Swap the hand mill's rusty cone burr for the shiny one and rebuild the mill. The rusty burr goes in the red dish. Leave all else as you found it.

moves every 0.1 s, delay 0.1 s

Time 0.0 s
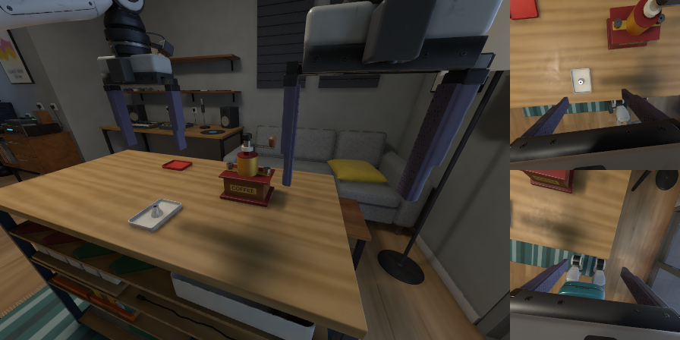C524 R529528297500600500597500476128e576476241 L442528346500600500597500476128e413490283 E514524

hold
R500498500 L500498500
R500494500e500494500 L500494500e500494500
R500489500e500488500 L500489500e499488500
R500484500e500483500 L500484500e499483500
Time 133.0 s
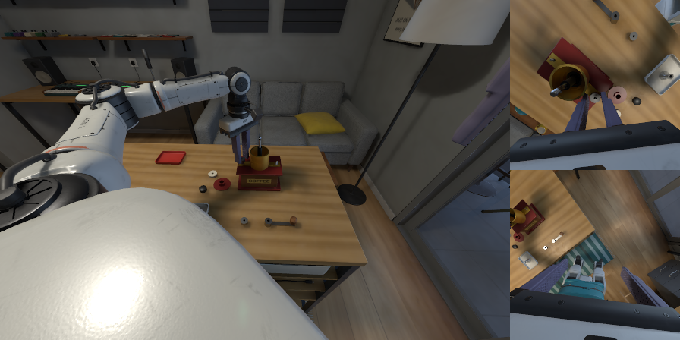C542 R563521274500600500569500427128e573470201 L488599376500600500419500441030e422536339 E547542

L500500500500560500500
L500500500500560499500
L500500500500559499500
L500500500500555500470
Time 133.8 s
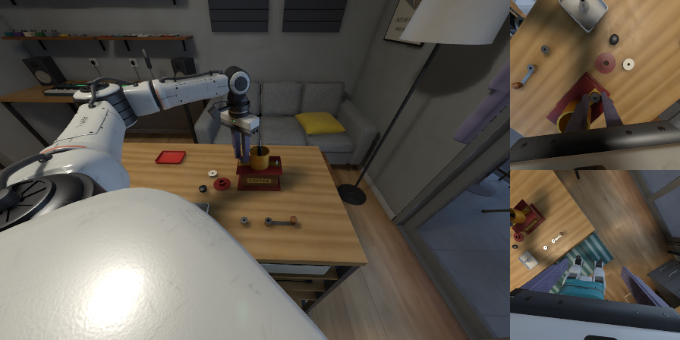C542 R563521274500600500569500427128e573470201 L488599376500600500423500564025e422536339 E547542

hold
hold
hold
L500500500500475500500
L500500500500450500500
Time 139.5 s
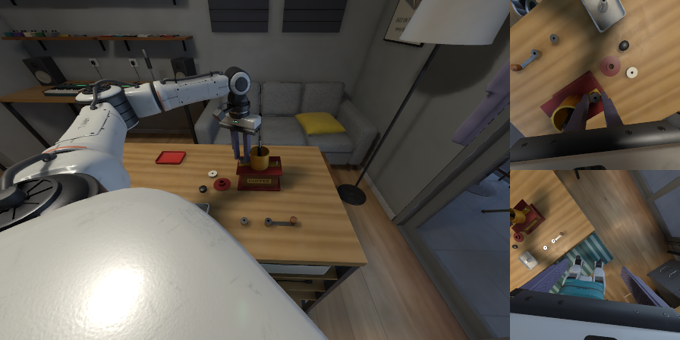C542 R563522274500600500569500427128e572470201 L488599375500600500418500558030e422537339 E547542

hold
L500500500
hold
hold
Re500501500 L500500500500475500500e499497499
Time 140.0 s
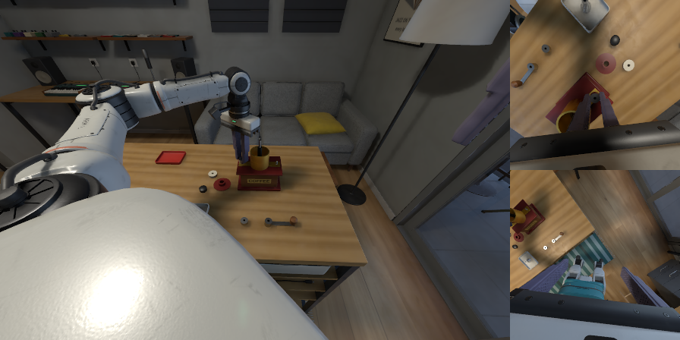C542 R563522274500600500569500427128e572470201 L488599376500600500421500561022e422537339 E547542

L500500500500451500500
L500499500500442500500
L500499500500441500500
L500499500501441500500
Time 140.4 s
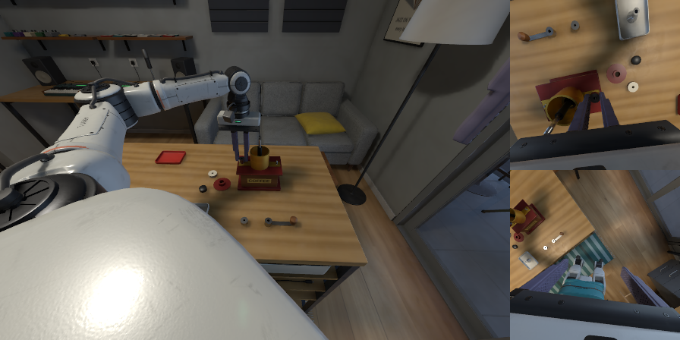C542 R563521274500600500569500427128e572470201 L488599375500600500401500485022e422536339 E547542

L500499500501441500500e500498499
L500499500500441500500
L500499500500441500500
L500498500500441500500
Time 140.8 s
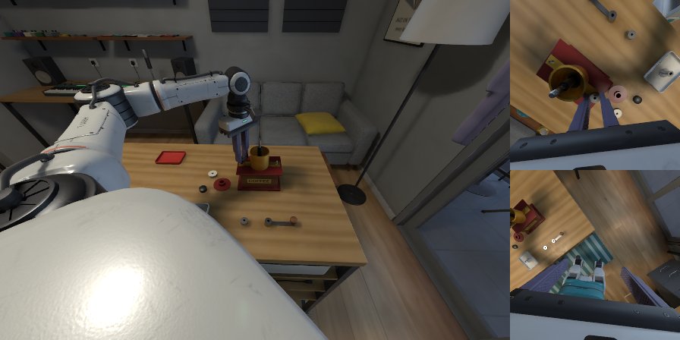C542 R563522274500600500569500427128e572470201 L488599376500600500450500414022e422536339 E547542

L500498500500441500500
Re500501500 L500498500500441500500e500497500
L500498500500441500500
L500498500500441500500
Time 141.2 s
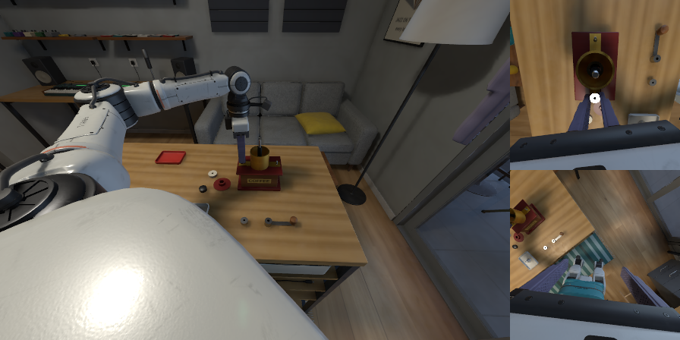C542 R563521274500600500569500427128e572470201 L488599375500600500536500407022e422536339 E547542

L500498500500441500500
L500497500500441500500
L500497500500441500500
Re500501500 L500497500500441500500e500496500
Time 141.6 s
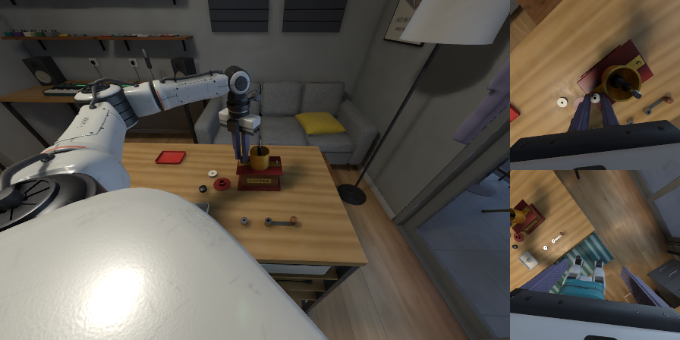C542 R563521274500600500569500427128e572470201 L488599375500600500595500469022e422536339 E547542

L500497500500441500500
L500497500500441500500
L500497500500441500500
L500496500500441500500
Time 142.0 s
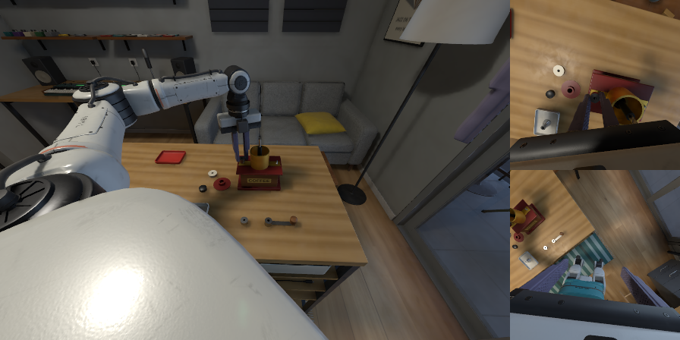C542 R563521274500600500569500427128e572470201 L488599375500600500584500555022e422536339 E547542

L500496500500441500500
L500496500500441500500
L500496500500445500500e502497500
L500497500500466500500e501496500
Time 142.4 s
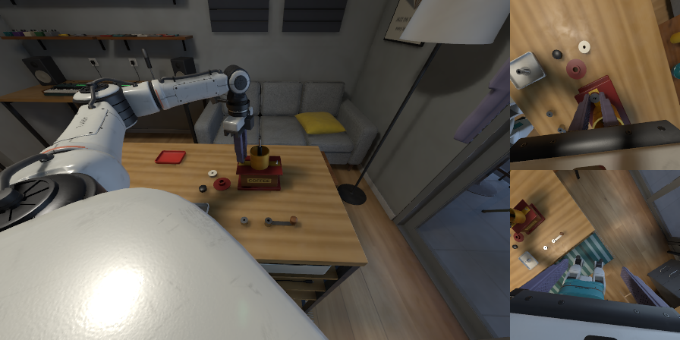C542 R563521274500600500569500427128e572470201 L488597376501600500512500599022e422536339 E547542

hold
hold
L500500499500500500500
hold
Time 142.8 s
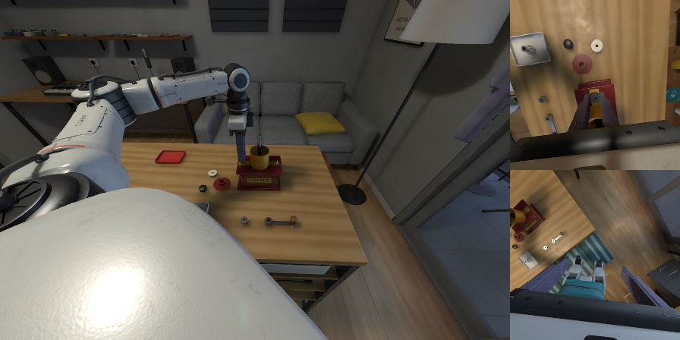C542 R563521274500600500569500427128e572470201 L488597376501600500502500600022e422535339 E547542

hold
L500491500
L500480500
L500469500
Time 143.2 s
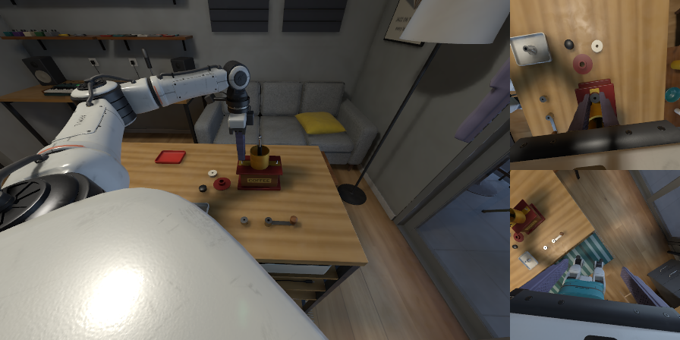C542 R563521274500600500569500427128e572470201 L488593375501600500502500600022e422534339 E547542

L500465498500503501500
L503476487500519501500
L506491476500537500500
L507506469499548500500
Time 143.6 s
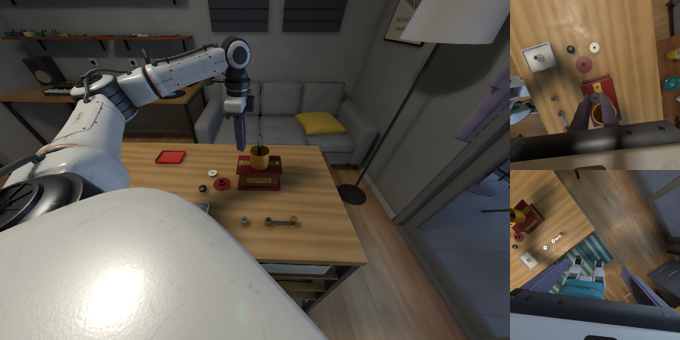C542 R563521274500600500569500427128e572470201 L489583370500600501531499595022e422533339 E547542

L507517466499553500500
L508521465499554500500e494502497
L508521465499554500500e496501498
L508521465500555500500e498502499
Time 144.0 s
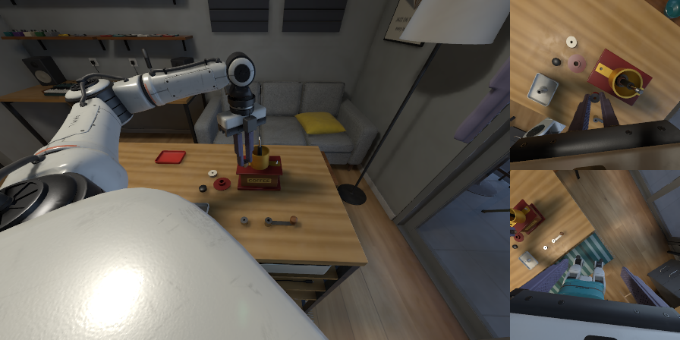C542 R563521274500600500569500427128e572470201 L493591355500600500590500543022e420534338 E547542

L508522465500555500500
L508521466499554500500
L507521465499554500500
L508521465500554500500
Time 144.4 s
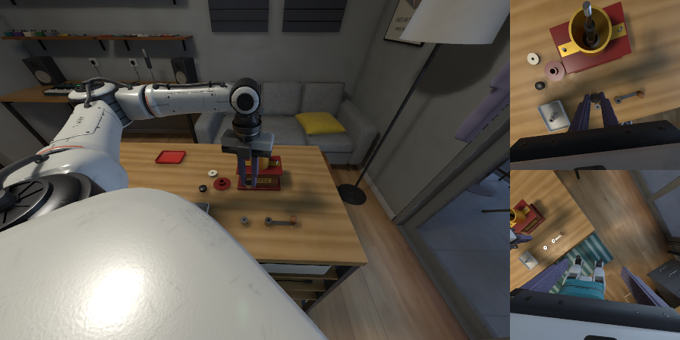C542 R563521274500600500569500427128e572470201 L496601340500600500593500462022e421536339 E547542

L508521466500554500500
L508521466499554500500e514503507
L508522466499553500500e516503507
L507526470500547500500e517505507
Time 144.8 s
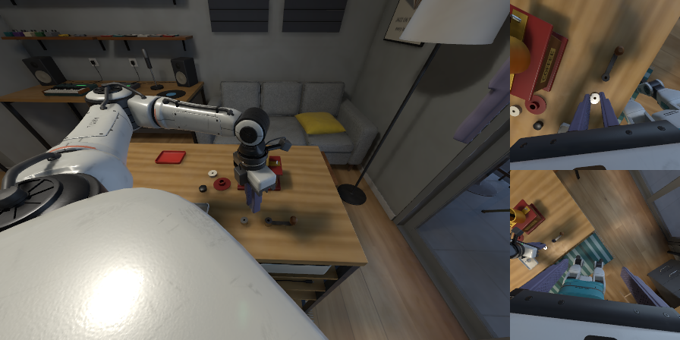C542 R563521274500600500569500427128e572470201 L500611325500600500536500407022e427538341 E547542

L505529476500538500500
L503525486500522500500
L501519495
L500512500500501499500
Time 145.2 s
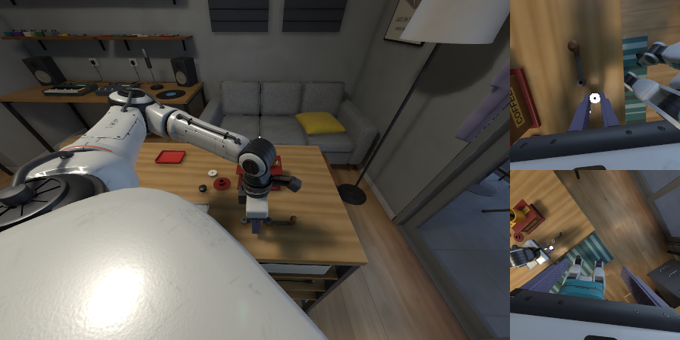C542 R563521274500600500569500427128e572470201 L502621318499600500500500400022e433541343 E547542

L500507501
hold
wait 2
L500500500500500500500
hold
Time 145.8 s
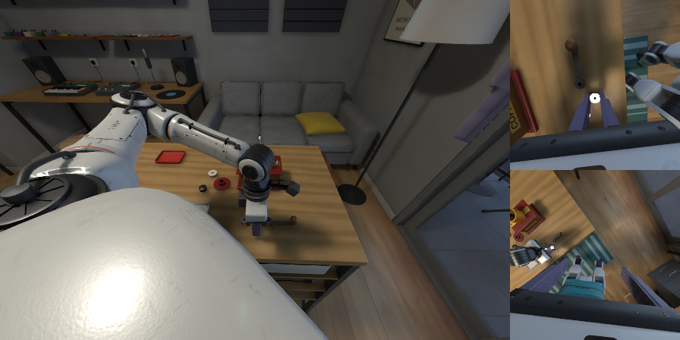C542 R563521274500600500569500427128e572470201 L502623318500600500499500400022e432541343 E547542

hold
hold
L500500500500500500517
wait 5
L500498500
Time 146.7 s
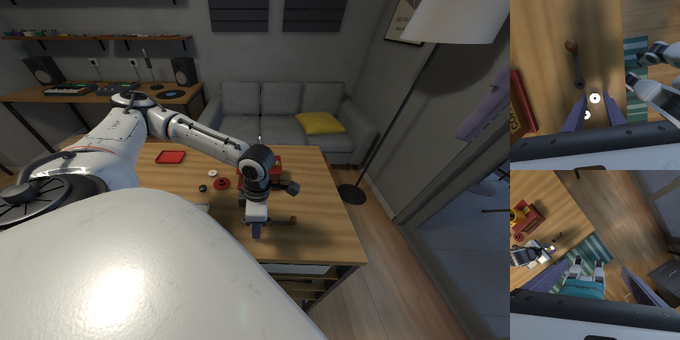C542 R563521274500600500569500427128e572470201 L502623318500600500499500400039e432541343 E547542

L500493500500499500500
L500483503500499500504
L500471511
L501461520500500500509
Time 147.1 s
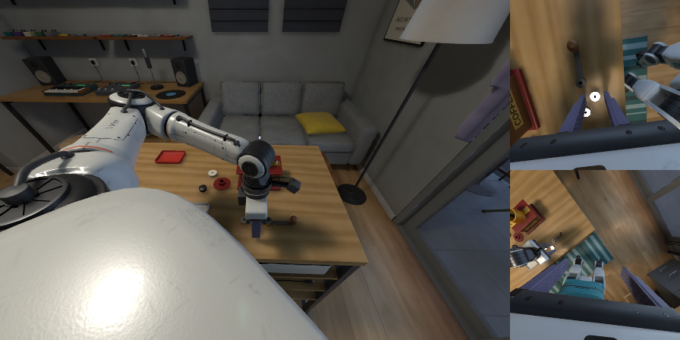C542 R563521274500600500569500427128e572470201 L502617319500600500500500400043e430539343 E547542

L502456531
L503455538500500501510
L503455541
L502455541500501500509
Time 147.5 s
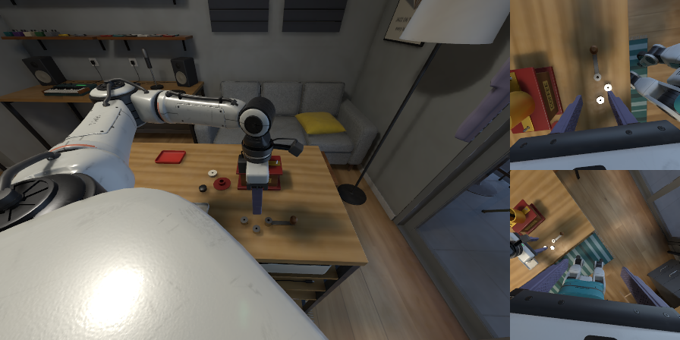C542 R563521274500600500569500427128e572470201 L502598333500600500500500400062e428534342 E547542

L502455541e507486501
L502455542500500501509e512485503
L503456544e516486504
L503462546501500500504e518487504
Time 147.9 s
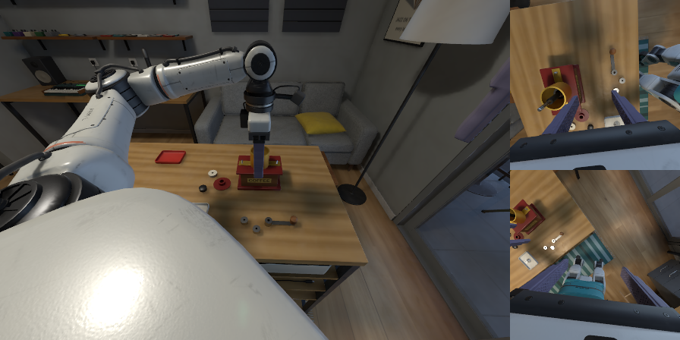C542 R563521274500600500569500427128e572470201 L503578352500600499499499400080e432529343 E547542

L504473550
L503487549
L502504536
L501513521
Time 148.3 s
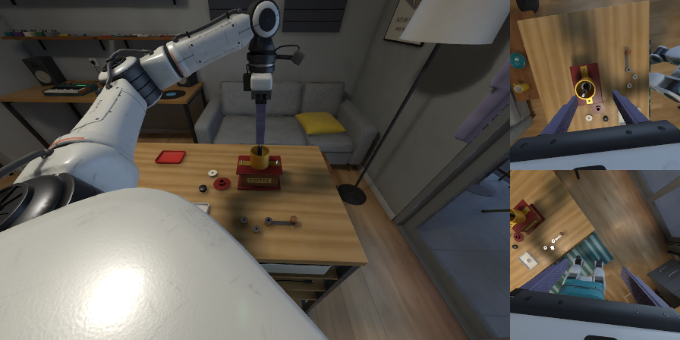C542 R563521274500600500569500427128e572470201 L504568372500600499499499400084e439526344 E547542

L500510510
hold
hold
hold
